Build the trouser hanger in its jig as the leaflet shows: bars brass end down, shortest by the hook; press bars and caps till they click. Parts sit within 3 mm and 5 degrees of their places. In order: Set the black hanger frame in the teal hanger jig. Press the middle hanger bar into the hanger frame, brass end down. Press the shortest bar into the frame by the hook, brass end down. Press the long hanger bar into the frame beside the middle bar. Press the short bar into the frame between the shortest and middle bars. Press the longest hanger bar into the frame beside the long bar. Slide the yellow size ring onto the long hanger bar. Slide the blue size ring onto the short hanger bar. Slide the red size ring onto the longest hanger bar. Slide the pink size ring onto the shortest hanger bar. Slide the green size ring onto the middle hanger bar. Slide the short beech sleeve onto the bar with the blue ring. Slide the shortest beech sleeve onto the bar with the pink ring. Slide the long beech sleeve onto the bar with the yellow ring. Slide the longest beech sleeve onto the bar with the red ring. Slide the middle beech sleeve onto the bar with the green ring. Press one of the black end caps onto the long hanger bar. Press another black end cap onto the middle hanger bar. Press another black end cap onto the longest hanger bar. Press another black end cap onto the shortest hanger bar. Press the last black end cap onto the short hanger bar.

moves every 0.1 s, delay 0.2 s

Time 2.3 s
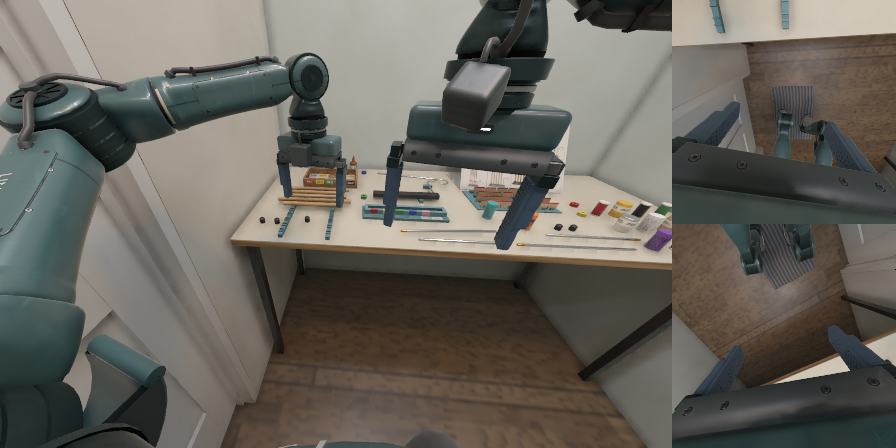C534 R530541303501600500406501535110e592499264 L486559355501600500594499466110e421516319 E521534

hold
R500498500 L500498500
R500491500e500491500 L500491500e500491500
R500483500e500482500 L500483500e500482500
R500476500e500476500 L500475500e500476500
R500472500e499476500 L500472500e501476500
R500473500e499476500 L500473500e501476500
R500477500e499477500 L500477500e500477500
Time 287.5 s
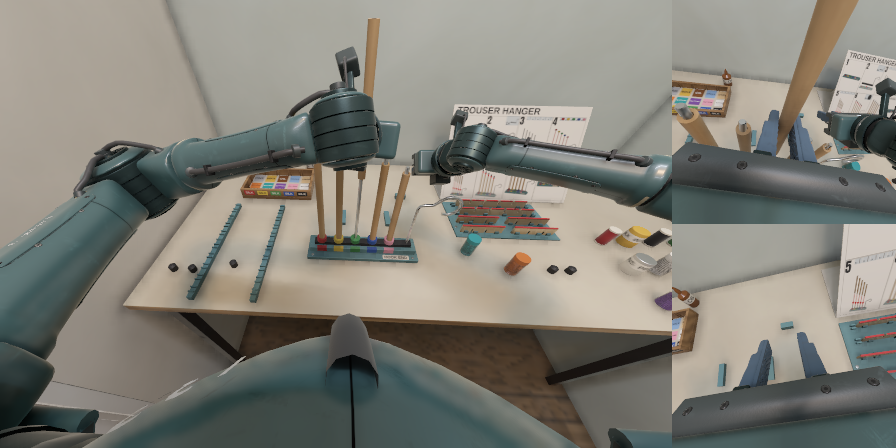C546 R554584379499567574600500501035e611539289 L513553352521545587597498477015e430548312 E503546

L500548500
L500547500
L500548499e495524492
L500548500e496522492
L500547500e496522491
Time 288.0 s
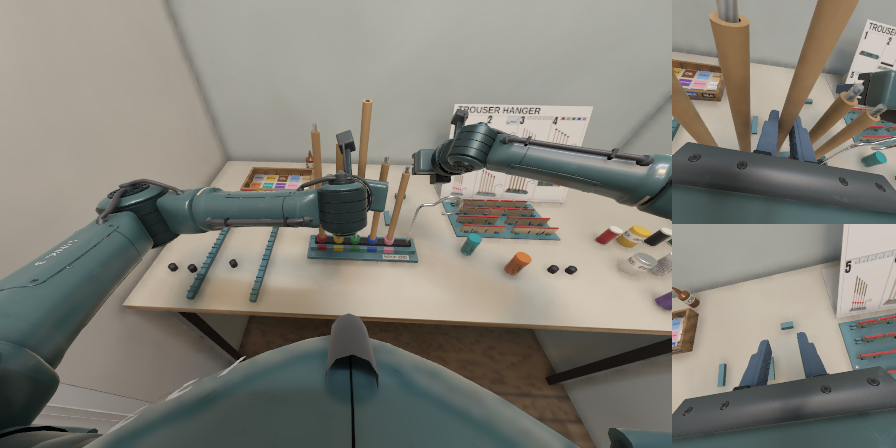C546 R554584379499567574600500501035e611539289 L513577352521545587597499477015e427560309 E503546

L499539499e497519492
L499527499e498513494
L500516500e499508497
L500509500
L500503500
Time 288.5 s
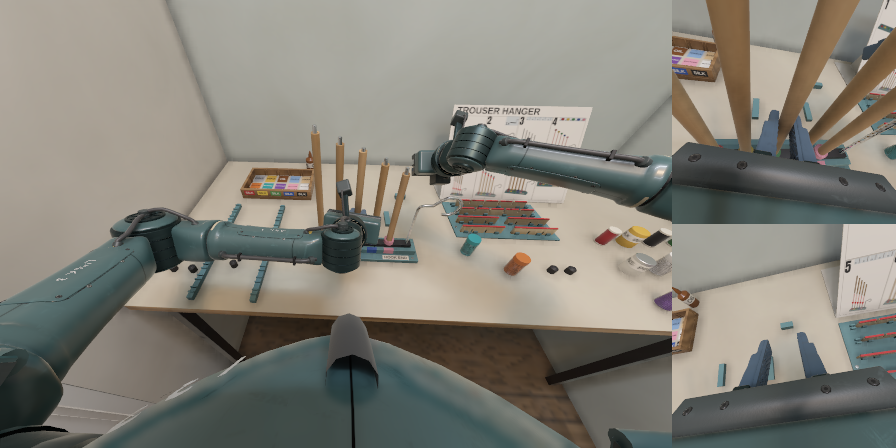C546 R554584379499567574600500501035e611539289 L512597351521545587597499477015e426570305 E503546

hold
hold
R519494502500502500500 L500502500499500499510
R540487502500505500500
R553484501500507500500 L500500500
R556486498500507500500 L500499498
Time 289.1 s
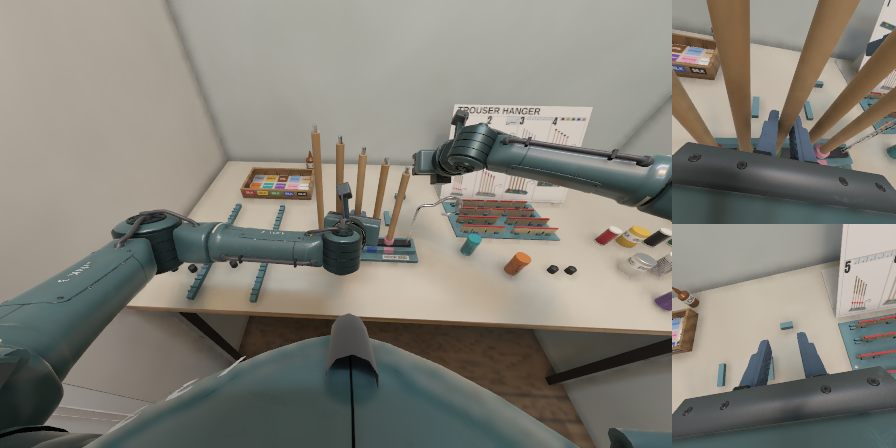C546 R557583379500567574600500501035e612539288 L513598351521546586597498477019e426571305 E503546

R557490494500507500500 L497497488
R557495489500507500500 L495495478
R554501483500507500500 L493494473
R553506479500507500500 L493494475e496500499
R549513474500507500500 L496496485
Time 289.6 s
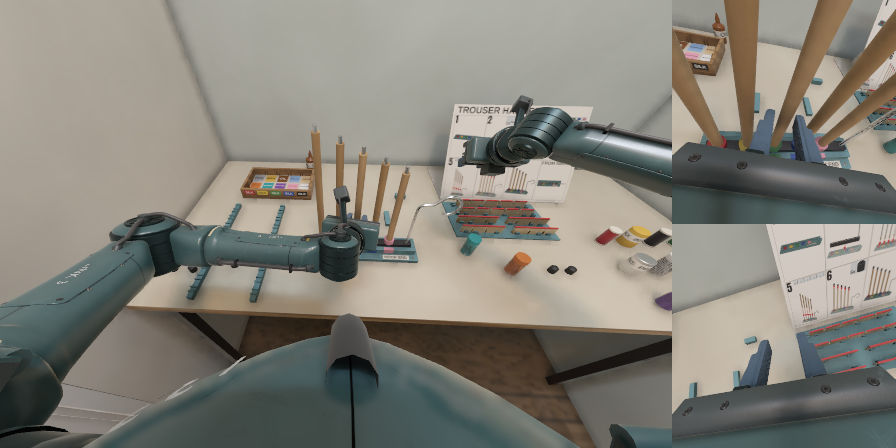C546 R585577378509567574599500488035e623537275 L512597347522546586597497477025e425572304 E503546

R546518469500507500500
R542523465500507500500
R538526463500507500500
R534528462500507500500
R531529461500507500500
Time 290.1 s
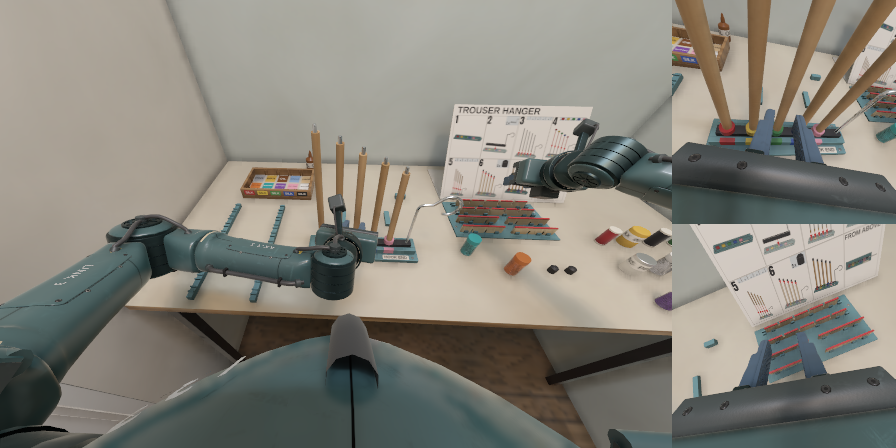C546 R610584364518567572597500476035e632540256 L510596340522546586597497477025e424572304 E503546

R530530461500507500500
R530531461500507500500
R530532461500507500500
R528532463500507500500
R522535470499506500500
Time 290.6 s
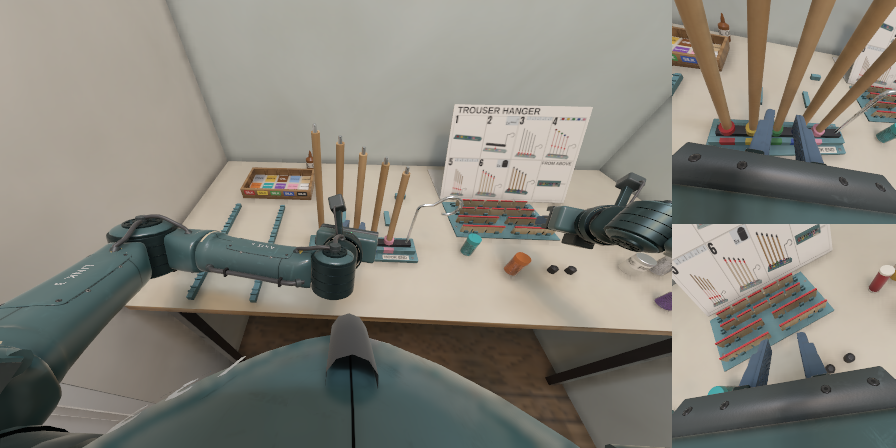C546 R627599344527567569593500464035e635542237 L510596340522546586597497477025e424572304 E503546

R516535479499505500500
R508523490
R503509497
R500501500
hold
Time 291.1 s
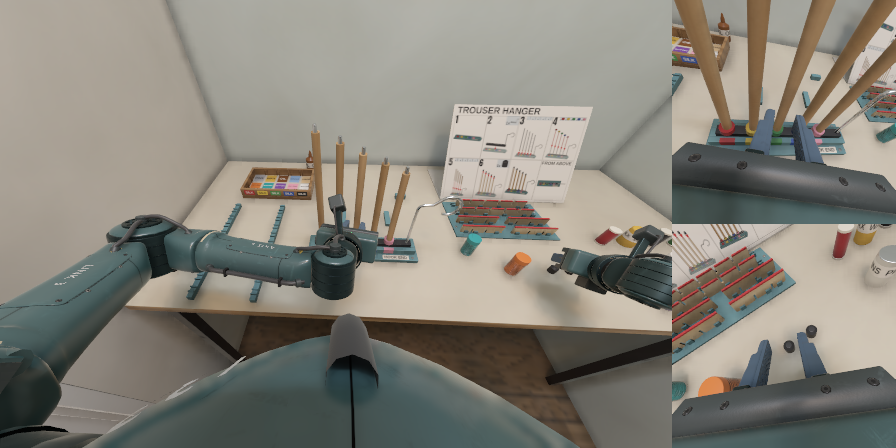C546 R638615331533567566590500456035e635541231 L510596340522546586597498477025e424572304 E503546

R500502501
R504509505
R507517510
R506524508
R502525503
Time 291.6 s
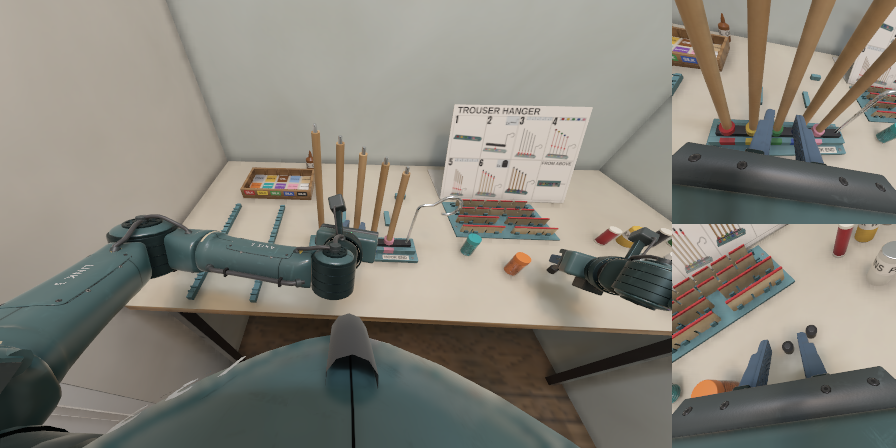C546 R639618332533567566590500456035e635542232 L510596340522546586597497477025e424572304 E503546

R500520500
R499512500
R500505500
R500504500500500500500
hold
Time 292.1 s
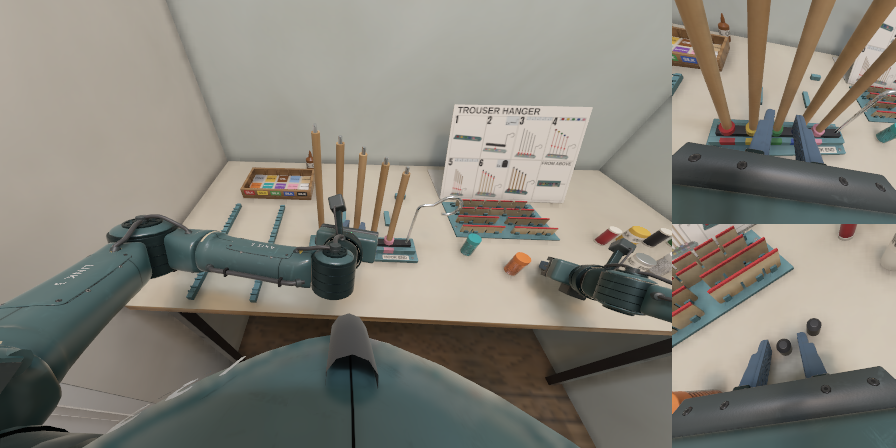C546 R640627334533567567590500456035e635545239 L510596340522546586597497477025e424572304 E503546

hold
R500502500499500500465
R500501500
hold
hold
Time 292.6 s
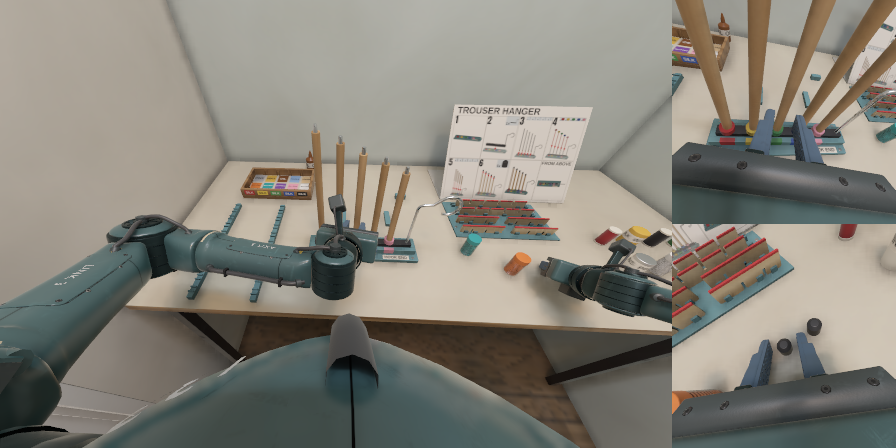C546 R640627334533567567590500456028e635545239 L510596340522546586597497477025e424572304 E503546

hold
R501498500
R496483502500499500500
R489465506500498500500
R476459512500495500500
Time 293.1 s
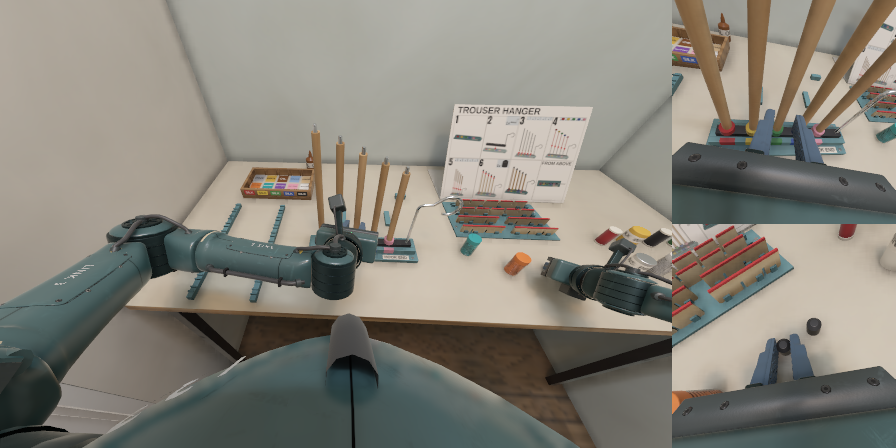C546 R640626333533567566590500456017e635545239 L510596340522546586597498477025e424572304 E503546

R464463519500493500500
R457467523500492500500
R455469523500492500500
R455470523500492500500
R455470523500492500500
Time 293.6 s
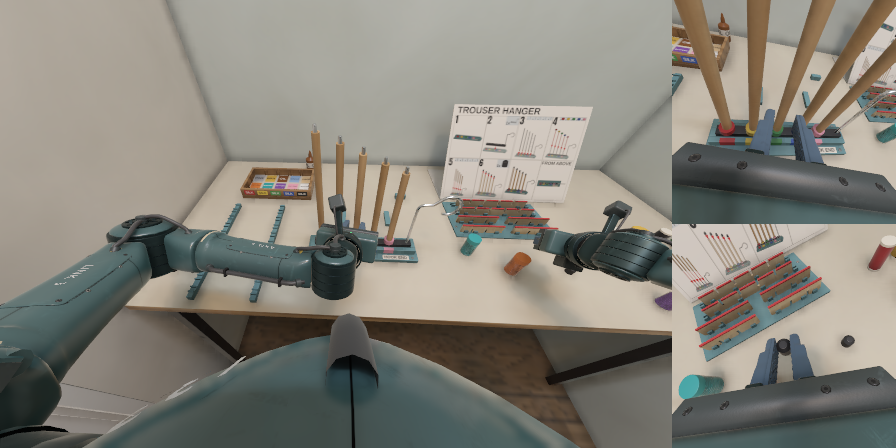C546 R624607341526567569594500465017e635543238 L510596340522546586597498477025e424572304 E503546

R455469523500492500500
R456470522500492501500
R455470521500492501500e494496530
R455470520501492500500e492494531
R453469517501492500500e491492531
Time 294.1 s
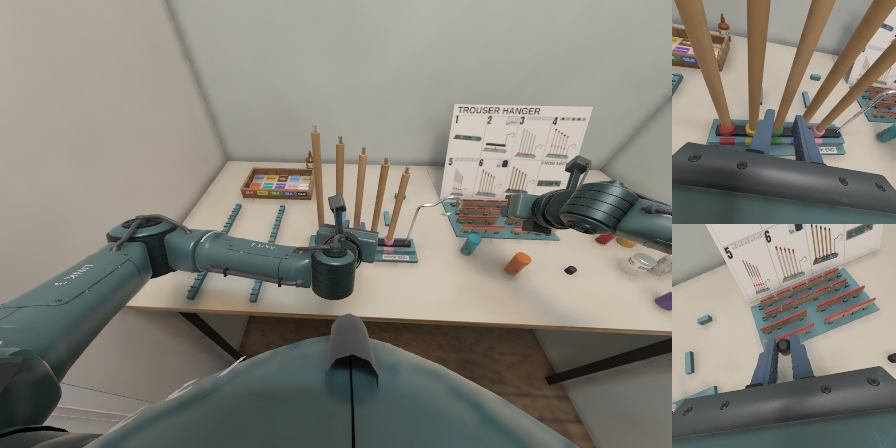C546 R600592353516567572598500479017e633543250 L510596340522546586597498477025e424572304 E503546

R452469515500492500500
R452470511500492500500
R451471508500492500500
R450470504500492500500
R449470502500492500500
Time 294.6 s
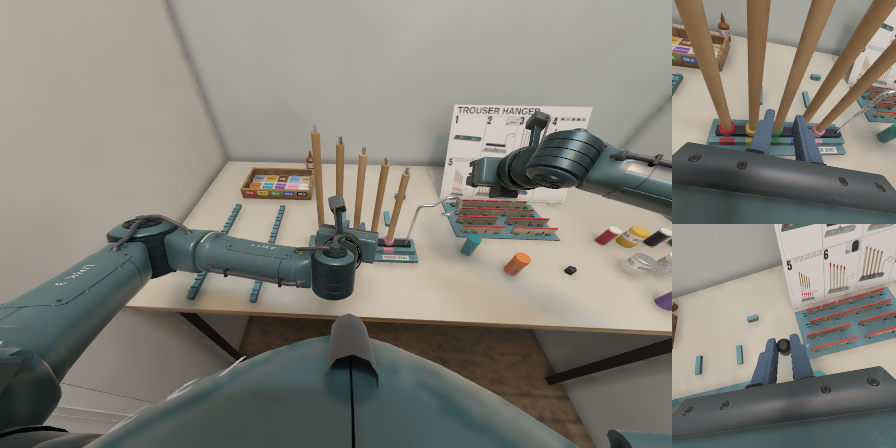C546 R576576360505567574600500493017e628540266 L510596340522546586597498477025e424572304 E503546

R450472498500492500500
R449473495500492501500e481483525
R449472491500492501500e479481524
R450473489500492500500
R450473487500491500500
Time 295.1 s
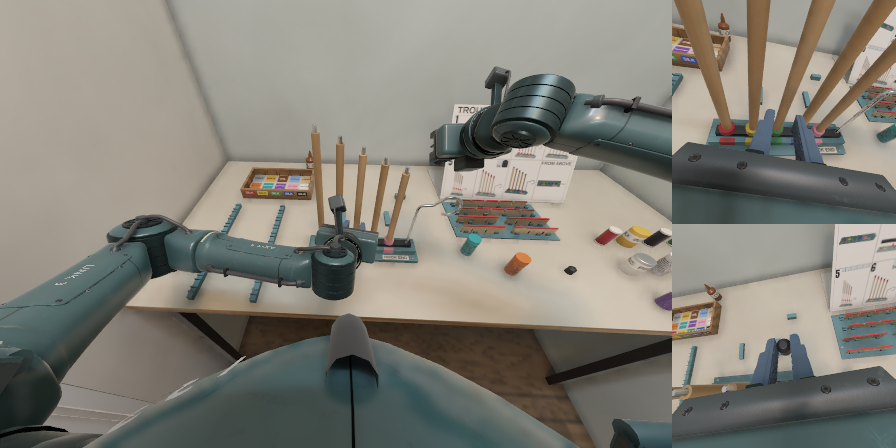C546 R550561359495567574600500507017e619533280 L510596340522546586597498477025e424572304 E503546

R450474486500492500500
R449474485500492500500
R449475484500492500500
R450475484500492500500
R452477485500492500500
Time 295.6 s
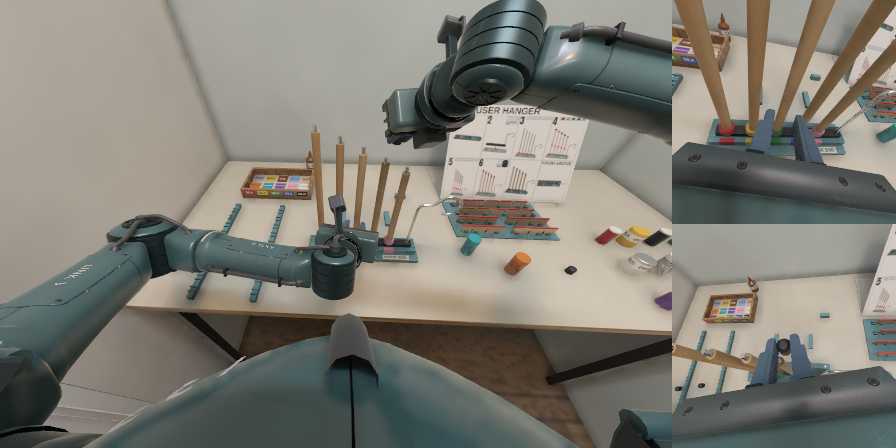C546 R524547351484567573598500521017e605524292 L510596340522546586597498477025e424572304 E503546

R462487489500494501500
R473497492500495501500
R484503495
R490503496500498500500
R494502498
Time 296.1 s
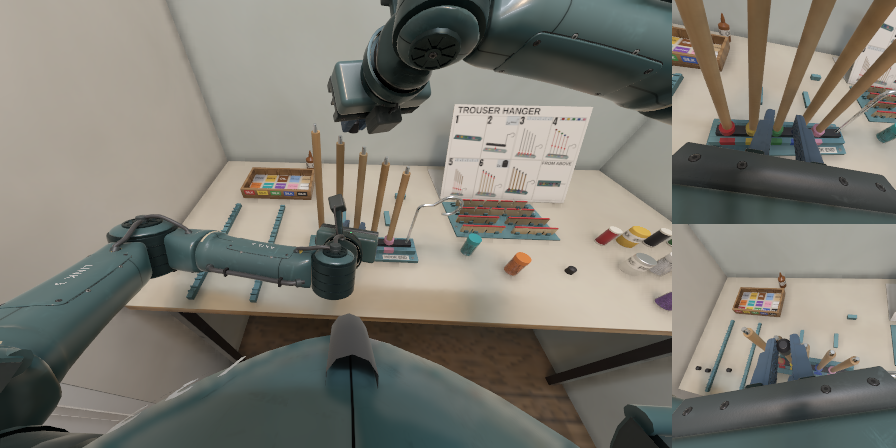C546 R504540344476567570595500532017e591518299 L510596340522546586597498477025e424572304 E503546

R497500499
R499500500
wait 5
R501500500
hold
hold
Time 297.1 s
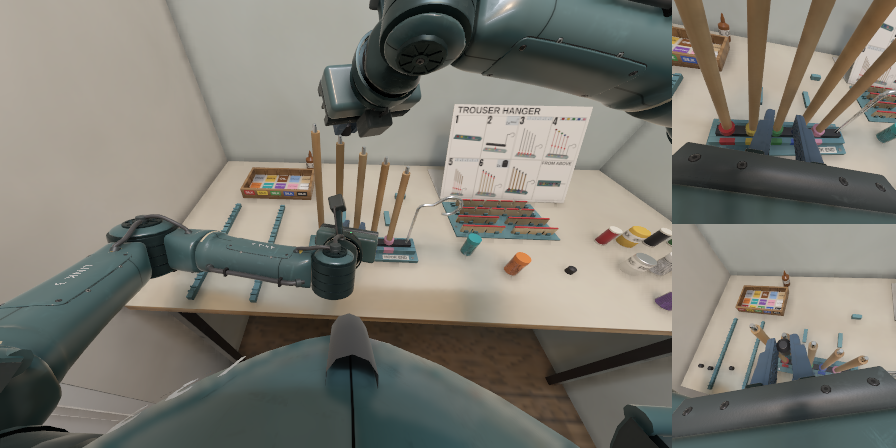C546 R502541344475567570594500533017e589518300 L510596340522546586597498477025e424572304 E503546

hold
R498502506
R495504512
R494505515
R494504514
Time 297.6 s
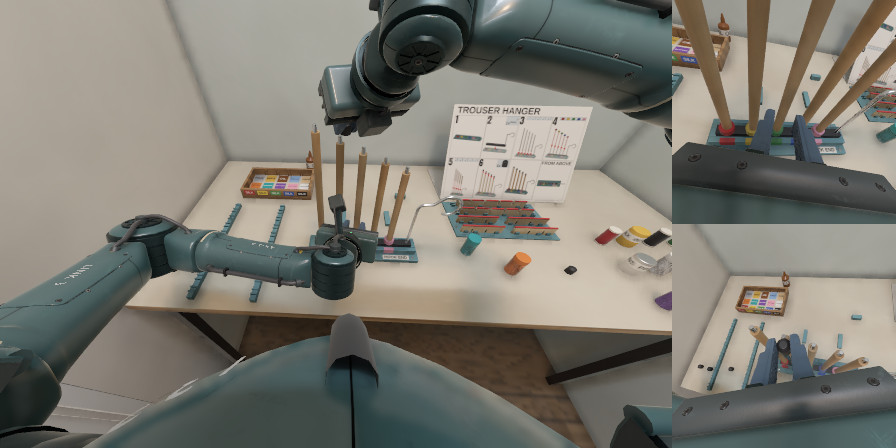C546 R501541345475567570594500533017e589518300 L510596340522546586597498477025e424572304 E503546

R497504509501500500500
R499506504
R500508500
R500509500
R500506500
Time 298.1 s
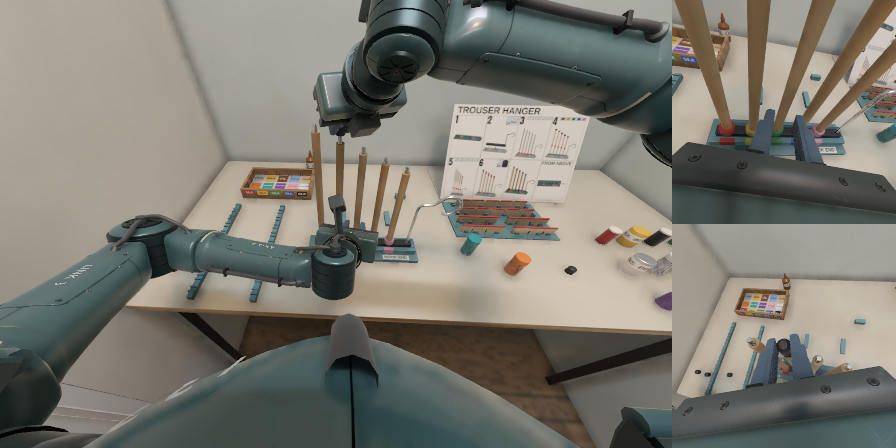C546 R499544350475567570594500533017e586520302 L510596340522546586597498477025e424572304 E503546

hold
hold
R500504500e501498499
R500507500
R500508500
R500509500
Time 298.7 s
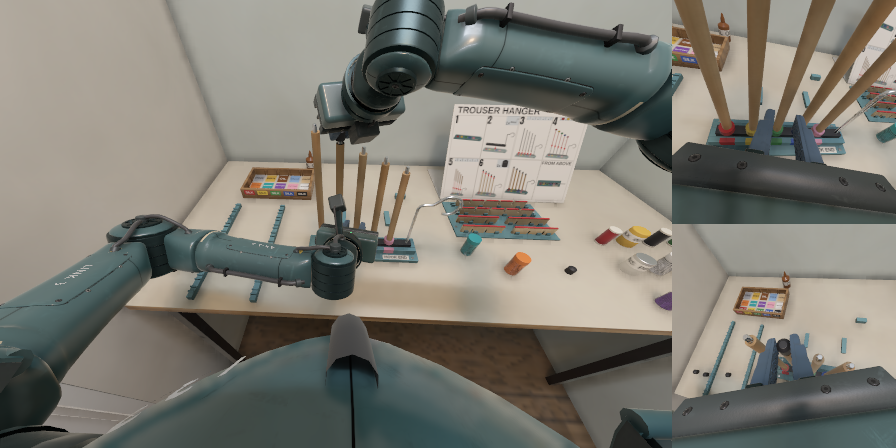C546 R499547350475567570594500533017e587521302 L510596340522546586597498477025e424572304 E503546

R500510500
hold
R500505501
R500501501
R500499501
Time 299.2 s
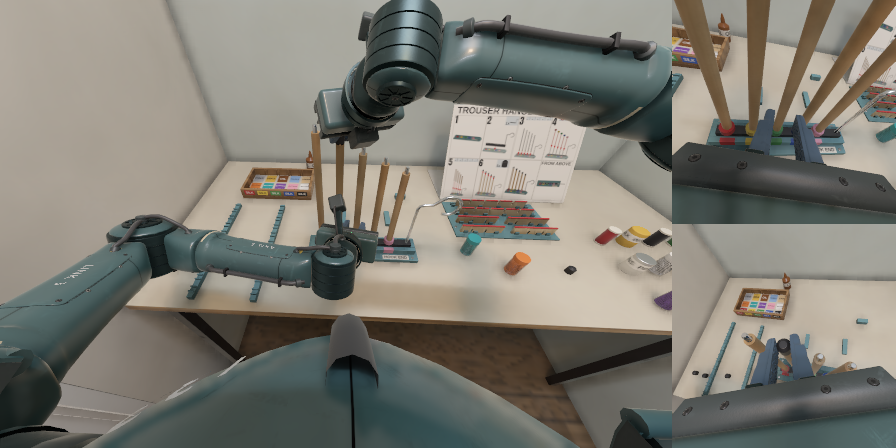C546 R499547350475565572594500533017e587521302 L510596340522545586597498477025e424572304 E503546

R500497501
R500497500
hold
hold
R500499499500500500516
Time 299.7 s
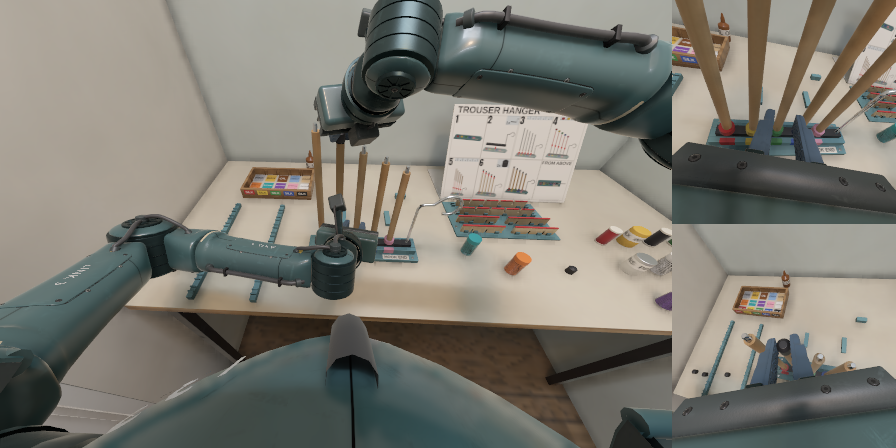C546 R499547350475567570594500533017e587520302 L510596340522546586597498477025e424572304 E503546

R500501499
hold
R502501498
R509491486499501501500
R519482474499502504500
R535485475498504508500 L500500499
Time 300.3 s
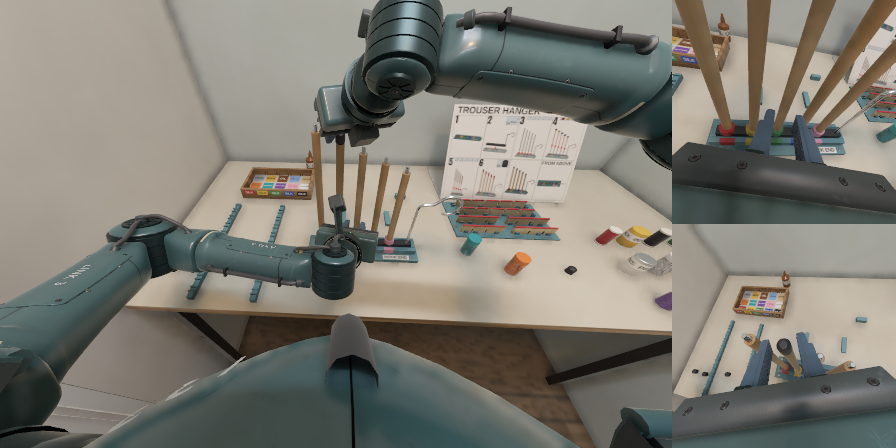C546 R500547349475567570594500533033e587520302 L510596340522546586597497477025e424572304 E503546

R548496484496506511500
R556504492494507513500
R558506494494509513500
R558506495495510512500
R556506495496511511500
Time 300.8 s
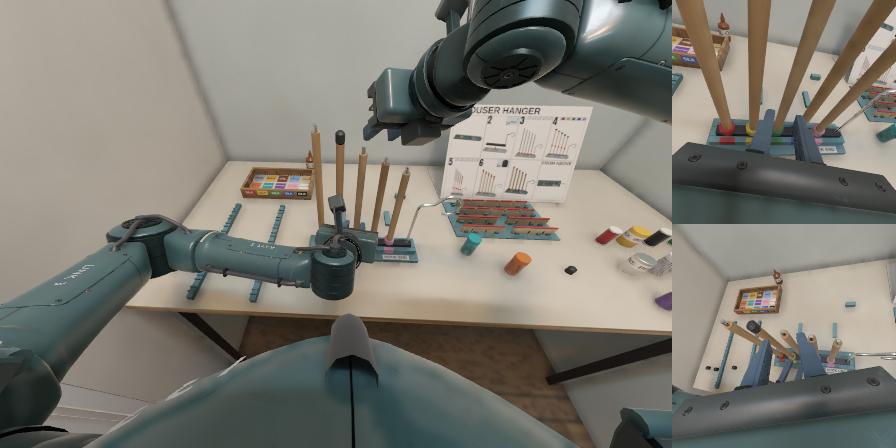C546 R519542340471566569595516525033e607524291 L510596340522546586597497477025e424572304 E503546

R557508496496512510500e534513451
R557510496495513509500
R557512496495514508500
R557515496496515506500
R556519496496515505500
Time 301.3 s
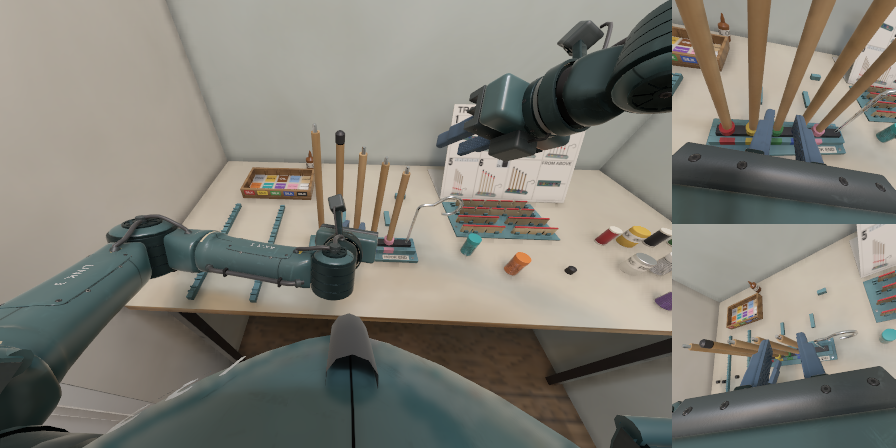C546 R548546338472567569593536504033e627533267 L510596340522546586597497477025e424572304 E503546

R555522496496515504500
R555525496496516502500
R553528496496516501500
R552531496496516499500
R551533496496516498500
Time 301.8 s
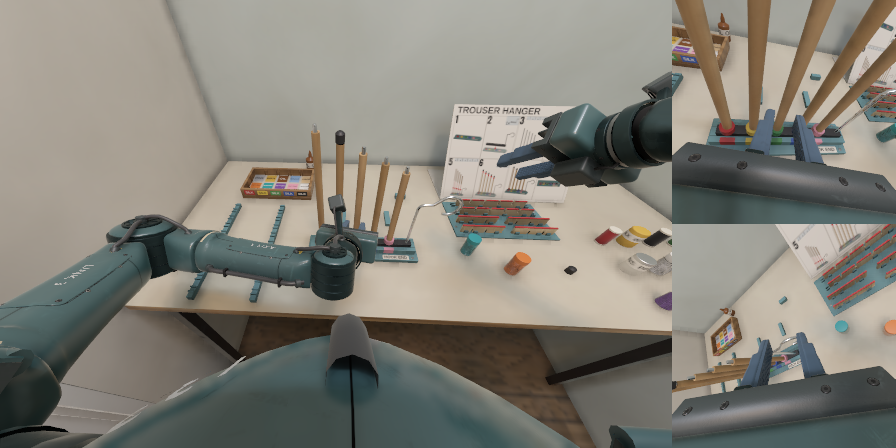C546 R577556337485570570587543476033e634538245 L510596340522546586597497477025e424572304 E503546

R549534496496516496500
R549536495496516495500
R547538495496515493500
R547538495496514492500
R547538495496513491500
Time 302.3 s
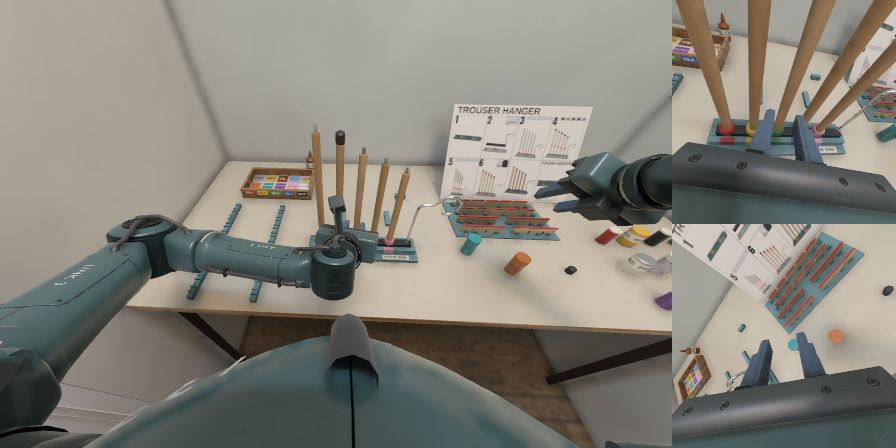C546 R604574335507574566578537450033e635539233 L510596340522546586597497477025e424572304 E503546

R548538494496512490500
R546537495496511488500
R546537495496510487500
R546538495496509487500
R544538495496508486500
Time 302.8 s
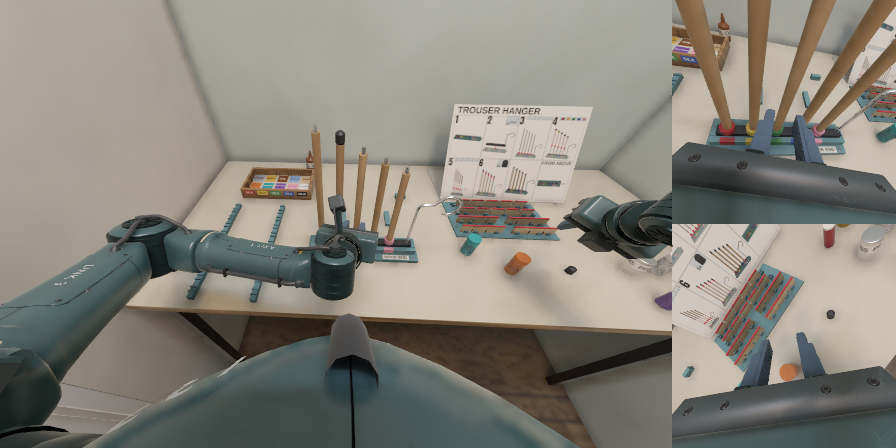C546 R628593333534575557570521431033e635540232 L510596340522546586597498477025e424572304 E503546

R534539496497506487500
R523537497497504490500
R511524498498502494500
R503509500
hold
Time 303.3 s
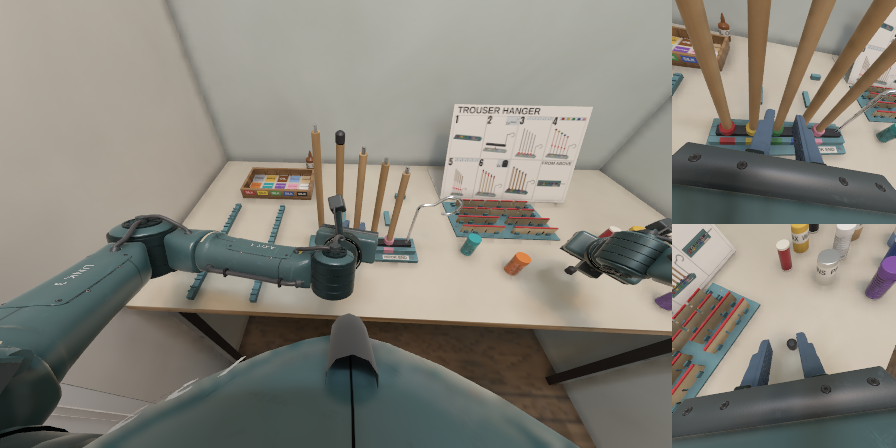C546 R648613331557568547563501422033e635544240 L510596340522546586597498477025e424572304 E503546

hold
R506508504
R511517507
R509525506
R503525502
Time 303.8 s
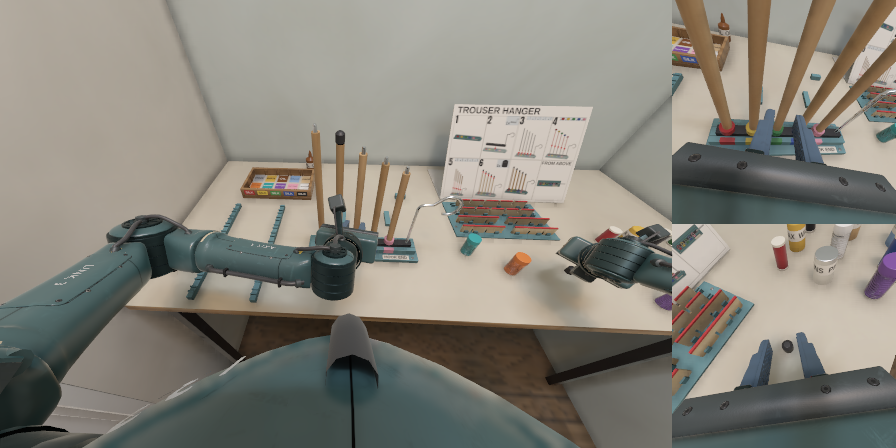C546 R650617332558567546562499422033e635546242 L510596340522546586597497477025e424572304 E503546

R500519500
R499512500
R500506500
hold
hold
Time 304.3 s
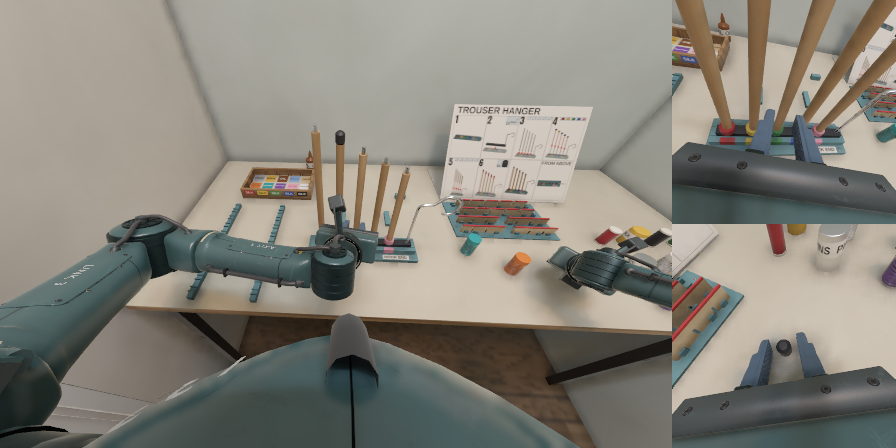C546 R652627333558567546562500422033e634550246 L510596340522546586597497477025e424572304 E503546

R500502500500500501467
R500501500
hold
R499501501
hold
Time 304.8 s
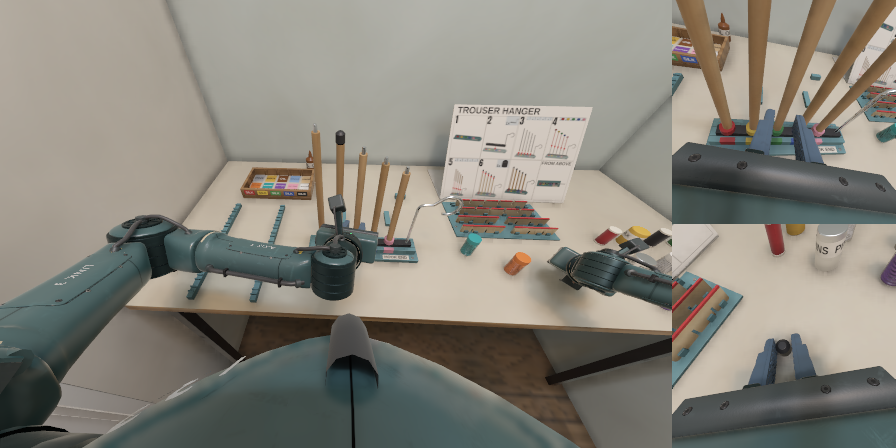C546 R652627333558567546562500422018e634549246 L510596340522546586597497477025e424572304 E503546

R498498501
R494482501
R489464501
R476456501
R464459503
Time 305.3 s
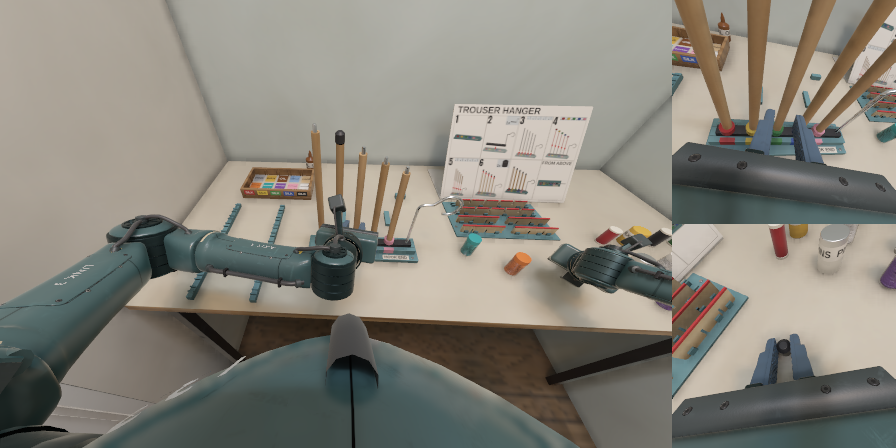C546 R651624333558567547562500422017e634549245 L510596340522546586597498477025e424572304 E503546

R456463505
R454464505
R454464504
R454465504499500500500
R454466505499497500500
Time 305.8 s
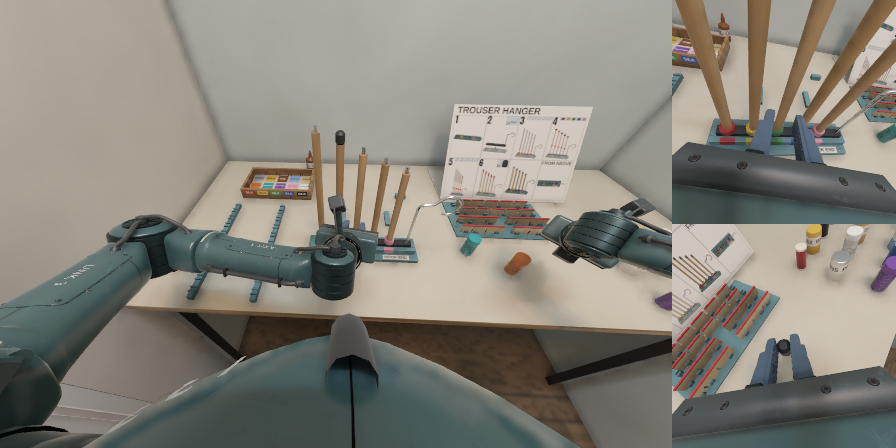C546 R633604334558567547562500422017e634546245 L510596340522546586597498477025e424572304 E503546

R453465506498493501500e495496523
R452466505497488502500
R450467506496484503500
R449469506496482503500
R449469506497481502500
